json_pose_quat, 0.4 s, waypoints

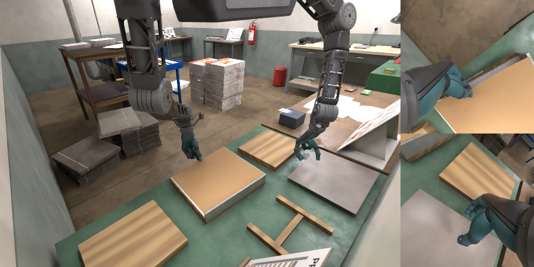R -169 -354 874, -45 -1 -89, 89 2 -45, 60, tips 15 9 124, 24 84 126, 6 85 125, -10 40 66. L 157 26 877, -82 7 -56, -57 -4 82, 0, tips 15 -39 126, 17 -53 126, 6 -44 66, -10 -41 59. Base. Camera -438 484 1465, 67 -53 -51, -64 -77 -4
{"right": {"position": [-0.169, -0.354, 0.874], "rotation": [0.163, -0.678, -0.697, 0.167], "gripper": 0.060, "thumb": [0.015, 0.009, 0.124], "index": [0.024, 0.084, 0.126], "middle": [0.006, 0.085, 0.125], "ring": [-0.010, 0.040, 0.066]}, "left": {"position": [0.157, 0.026, 0.877], "rotation": [0.302, 0.625, -0.625, -0.356], "gripper": 0.000, "thumb": [0.015, -0.039, 0.126], "index": [0.017, -0.053, 0.126], "middle": [0.006, -0.044, 0.066], "ring": [-0.010, -0.041, 0.059]}, "base": [0.000, 0.000, 0.000]}

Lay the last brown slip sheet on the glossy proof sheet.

{"right": {"position": [-0.169, -0.353, 0.858], "gripper": 0.055, "thumb": [0.015, 0.013, 0.124], "index": [0.024, 0.082, 0.126], "middle": [0.006, 0.082, 0.125], "ring": [-0.010, 0.040, 0.065]}, "left": {"position": [0.156, 0.027, 0.880], "thumb": [0.015, -0.042, 0.124], "index": [0.017, -0.051, 0.125], "middle": [0.006, -0.044, 0.070], "ring": [-0.010, -0.041, 0.062]}}
